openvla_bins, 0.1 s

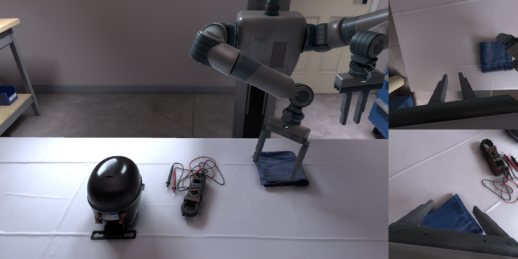R 272 130 1003, -25 92 29, -74 -38 56, 126. L 524 -33 985, 11 82 56, -99 11 2, 34. Camera 733, 0 -83 -56

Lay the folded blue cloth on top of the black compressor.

126 134 130 128 128 128 251 128 128 128 128 128 128 68
